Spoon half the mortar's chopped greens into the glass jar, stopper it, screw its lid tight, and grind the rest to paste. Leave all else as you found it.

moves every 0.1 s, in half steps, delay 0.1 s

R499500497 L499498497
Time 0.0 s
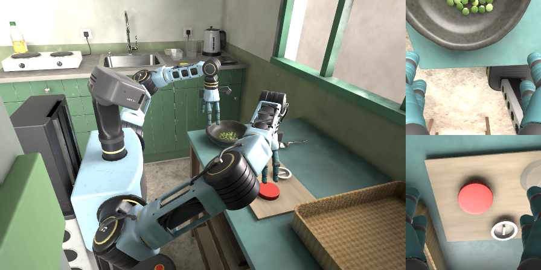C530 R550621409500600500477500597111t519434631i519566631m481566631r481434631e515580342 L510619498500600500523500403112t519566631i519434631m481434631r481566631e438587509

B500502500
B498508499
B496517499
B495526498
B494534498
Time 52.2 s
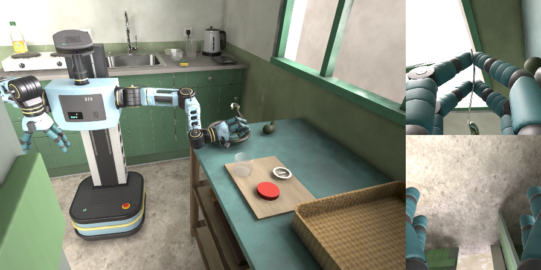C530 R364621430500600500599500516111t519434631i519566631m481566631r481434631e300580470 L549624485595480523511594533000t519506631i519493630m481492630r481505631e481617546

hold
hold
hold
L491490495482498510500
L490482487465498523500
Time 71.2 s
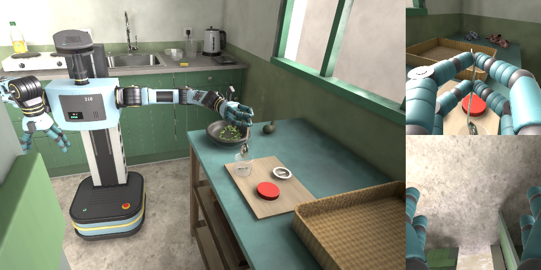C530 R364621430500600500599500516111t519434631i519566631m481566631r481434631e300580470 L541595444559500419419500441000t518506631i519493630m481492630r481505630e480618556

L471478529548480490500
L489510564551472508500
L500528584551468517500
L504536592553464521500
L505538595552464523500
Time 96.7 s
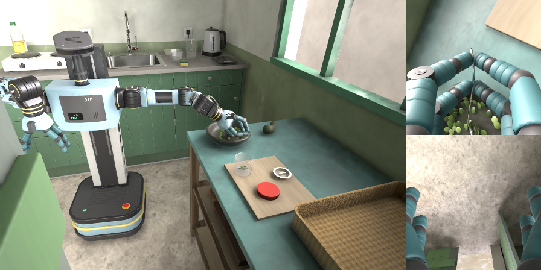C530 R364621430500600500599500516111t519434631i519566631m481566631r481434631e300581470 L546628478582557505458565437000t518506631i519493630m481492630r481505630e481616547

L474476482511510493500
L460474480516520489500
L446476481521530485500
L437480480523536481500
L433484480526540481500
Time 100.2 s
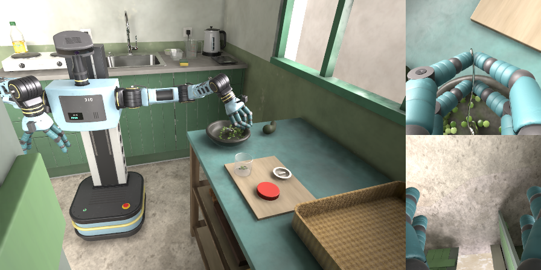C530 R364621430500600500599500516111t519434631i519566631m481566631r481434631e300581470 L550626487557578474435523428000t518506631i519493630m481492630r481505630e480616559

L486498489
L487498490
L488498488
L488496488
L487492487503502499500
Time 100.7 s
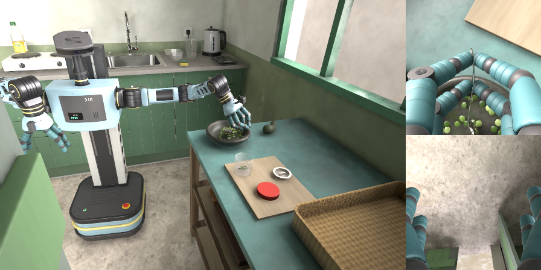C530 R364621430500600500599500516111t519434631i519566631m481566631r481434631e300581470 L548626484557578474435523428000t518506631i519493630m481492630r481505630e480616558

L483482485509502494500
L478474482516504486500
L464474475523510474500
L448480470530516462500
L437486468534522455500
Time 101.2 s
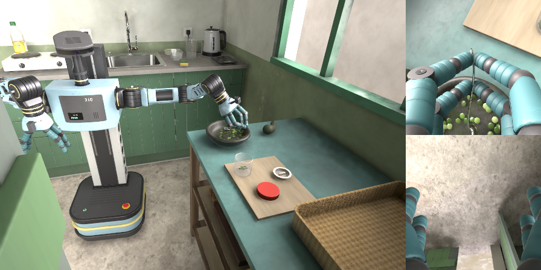C530 R364621430500600500599500516111t519434631i519566631m481566631r481434631e300581470 L542622480566573480435541435000t518506631i519493630m481492630r481505630e481616555

L436490467537524452500
L436492467537526452500
L437492468536524454500
L454494479524518468500
hold
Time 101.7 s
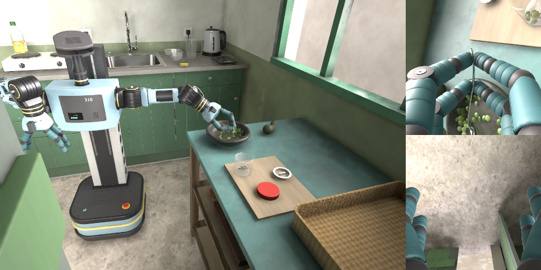C530 R364621430500600500599500516111t519434631i519566631m481566631r481434631e300581470 L530620473584552483446575461000t518506631i519493630m481492630r481505630e481616555

hold
L497498501
hold
hold
hold
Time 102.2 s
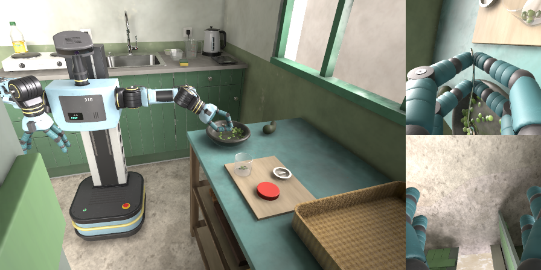C530 R364621430500600500599500516111t519434631i519566631m481566631r481434631e300581470 L529620473585550483447576463000t518506631i519493630m481492630r481505630e481616555

L528484496487488506500
L555480491477478511500
L549510485478480512500
L524548484
L505560491494496501500
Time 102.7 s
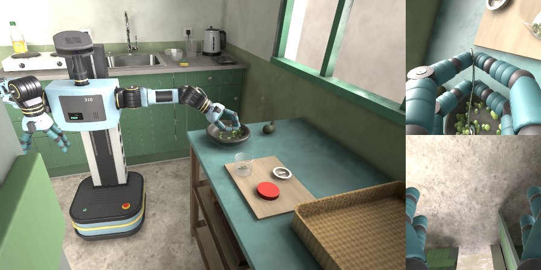C530 R364621430500600500599500516111t519434631i519566631m481566631r481434631e300581470 L537623470583554486447568449000t518506631i519493630m481492630r481505630e481616551

L504552505498500499500
L513532525501504498500
L526518542505508496500
L534508551505510496500
L534504556506510494500e490508555
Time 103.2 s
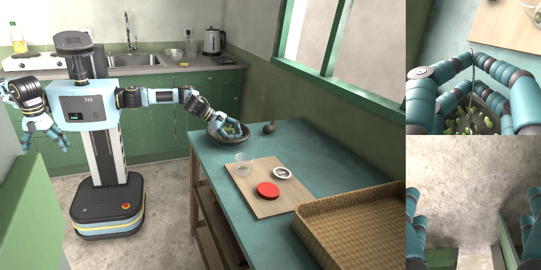C530 R364621430500600500599500516111t519434631i519566631m481566631r481434631e300581470 L542629476584552483447570452000t518506631i519493630m481492630r481505630e480616558

Re503498502 L522504556506514494500e488510558
L508504552507516493500
L501504540506514494500
L500506531506510494500
L504504521506504494500
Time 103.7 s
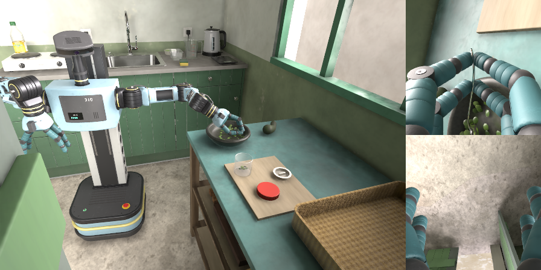C530 R364621430500600500599500516111t519434631i519566631m481566631r481434631e300581470 L544630485584549478446574460000t518506631i519493630m481492630r481505630e477618570

L508504514509502494500
L504506509511500490500
L500508504514500485500
L496508500517500480500
L491508495522500476500
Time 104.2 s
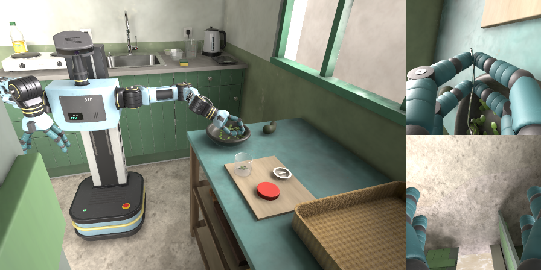C530 R364621430500600500599500516111t519434631i519566631m481566631r481434631e300581470 L545632487588544481452582467000t518506631i519493630m481492630r481505630e477618571

L490506494522500476500
L486504492521500478500i501527482m501527483r501474483
L484498488522500476500
L481492486527500472500
L478482482533500466500
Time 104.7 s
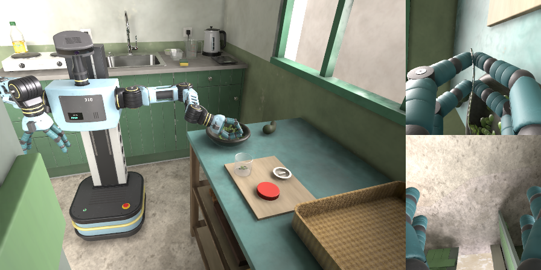C530 R364621430500600500599500516111t519434631i519566631m481566631r481434631e300581470 L543633484595530488468593483000t518506631i519493630m481492630r481505630e478617567

L478478482534500464500
L482480487526500474500
hold
hold
hold
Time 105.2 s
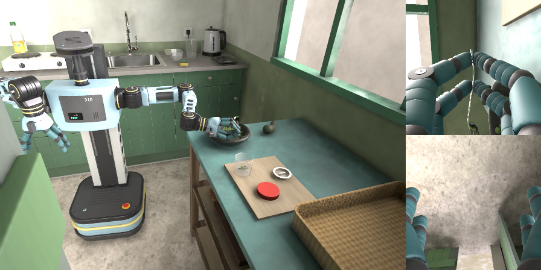C530 R364621430500600500599500516111t519434631i519566631m481566631r481434631e300581470 L540629482598515491484599498000t518506631i519493630m481492630r481505630e479617563

hold
L499498502
hold
L499492494491496506500
L499480483479490520500
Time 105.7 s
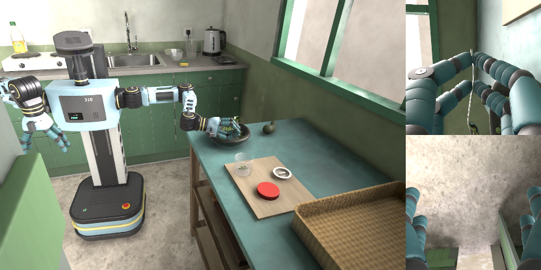C530 R364621430500600500599500516111t519434631i519566631m481566631r481434631e300581470 L540629482598516491484599497000t518506631i519493630m481492630r481505630e479617563

L499468471467486531500
L498462466461484537500
L499460464458484538500
L499462464457484539500
L499466467457484539500
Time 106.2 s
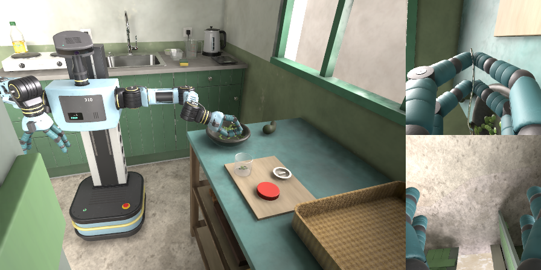C530 R364621430500600500599500516111t519434631i519566631m481566631r481434631e300581470 L540623475592539495461586468000t518506631i519493630m481492630r481505630e481617552

L497472470459482540500
L493494470467486531500
L486528466483492516500
L486548470
L488550481501498498500
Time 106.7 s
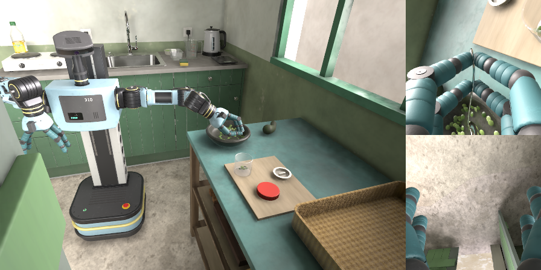C530 R364621430500600500599500516111t519434631i519566631m481566631r481434631e300581470 L539625467583555493450569448000t518506631i519493630m481492630r481505630e481616544

L492538490504500498500
L495528497
L496520500
hold
hold
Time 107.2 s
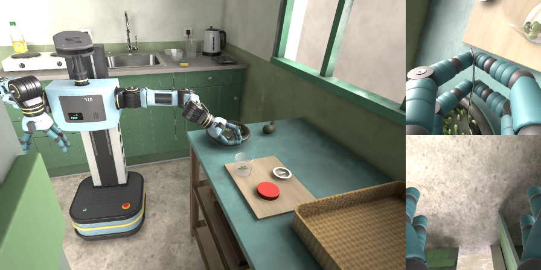C530 R364621430500600500599500516111t519434631i519566631m481566631r481434631e300581470 L538631466584554494451571449000t518506631i519493630m481492630r481505630e481617543

hold
hold
hold
hold
hold
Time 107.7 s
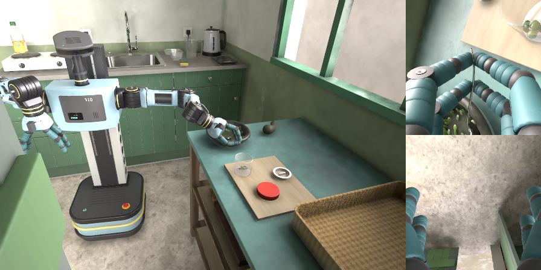C530 R364621430500600500599500516111t519434631i519566631m481566631r481434631e300581470 L538632466584554494451571449000t518506631i519493630m481492630r481505630e481617543

hold
hold
hold
hold
hold
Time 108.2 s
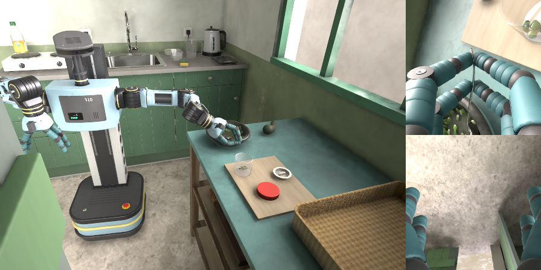C530 R364621430500600500599500516111t519434631i519566631m481566631r481434631e300581470 L538632466584554494451571449000t518506631i519493630m481492630r481505630e481617543

hold
hold
hold
hold
hold
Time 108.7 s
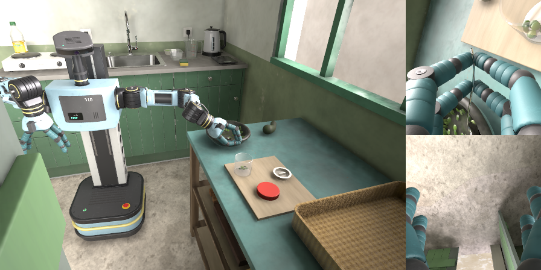C530 R364621430500600500599500516111t519434631i519566631m481566631r481434631e300581470 L538632466584554494451571449000t518506631i519493630m481492630r481505630e481617543

hold
hold
hold
hold
hold
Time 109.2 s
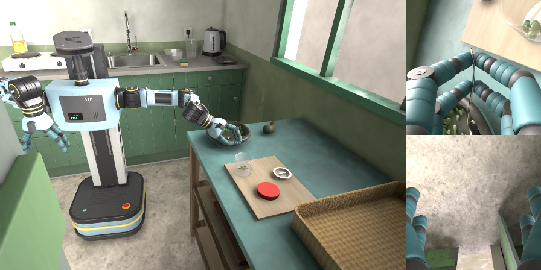C530 R364621430500600500599500516111t519434631i519566631m481566631r481434631e300581470 L538632466584554494451571449000t518506631i519493630m481492630r481505630e481617543

hold
hold
hold
hold
Li501526483m501527483r501475484
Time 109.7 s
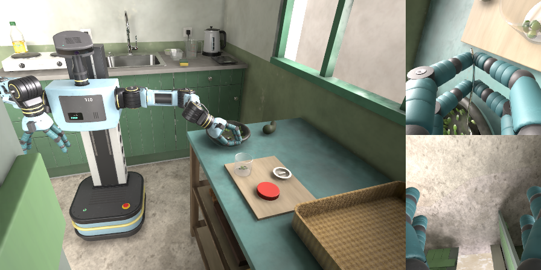C530 R364621430500600500599500516111t519434631i519566631m481566631r481434631e300581470 L538632466584554494451571449000t518506631i519493630m481492630r481505630e481617543

hold
hold
hold
hold
hold
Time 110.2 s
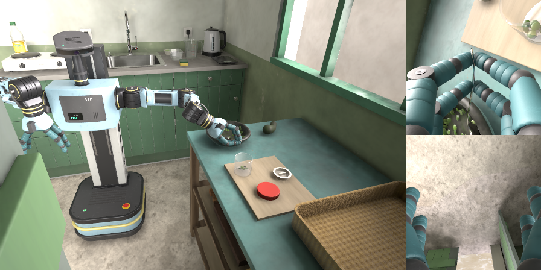C530 R364621430500600500599500516111t519434631i519566631m481566631r481434631e300581470 L538632466584554494451571449000t518506631i519493630m481492630r481505630e481617543

hold
hold
hold
hold
hold
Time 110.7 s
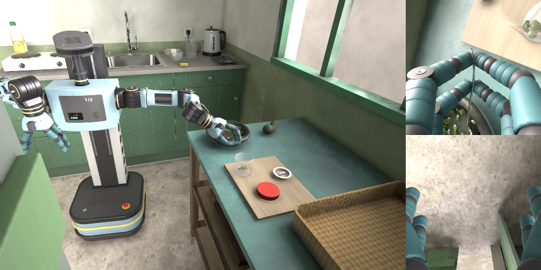C530 R364621430500600500599500516111t519434631i519566631m481566631r481434631e300581470 L538632466584554494451571449000t518506631i519493630m481492630r481505630e481617543

hold
hold
hold
hold
hold
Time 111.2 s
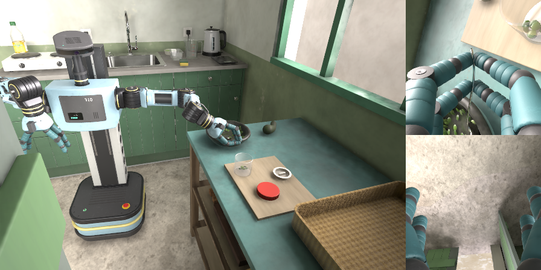C530 R364621430500600500599500516111t519434631i519566631m481566631r481434631e300581470 L538632466584554494451571449000t518506631i519493630m481492630r481505630e481617543

hold
hold
hold
L512496522498502499500
L525496539499504497500
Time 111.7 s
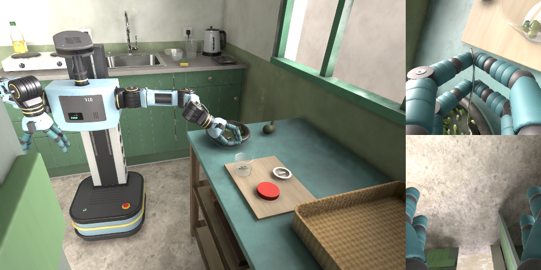C530 R364621430500600500599500516111t519434631i519566631m481566631r481434631e300581470 L539632466584554494451571449000t518506631i519493630m481492630r481505630e481617544

L535494554499508497500
L533496558499510497500
L522498556499516497500
L509500555502522497500
L500502554504526498500e486506580
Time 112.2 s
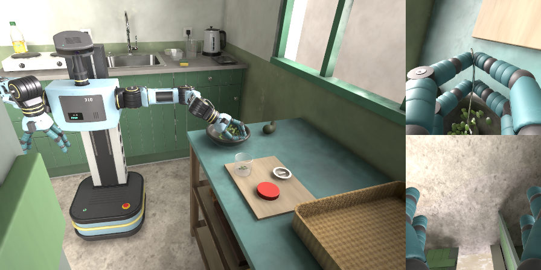C530 R364621430500600500599500516111t519434631i519566631m481566631r481434631e300581470 L545631479584552485447572455000t518506631i519493630m481492630r481505630e480616558

L495502551505526496500
L496504540506522494500
L498506529507516493500
L499508516513510487500
L496508507517504480500
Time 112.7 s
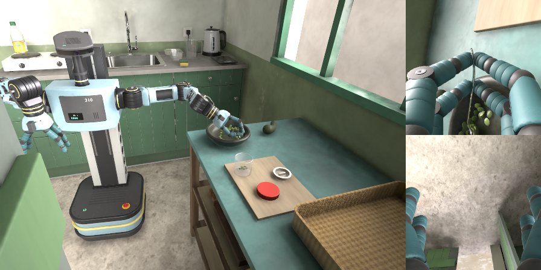C530 R364621430500600500599500516111t519434631i519566631m481566631r481434631e300581470 L544633485584549476446577466000t518506631i519493630m481492630r481505630e477617571

L491508499521502473500
L487506494527500467500
L481496488530500462500
L477488484532500459500
L475480483533500457500
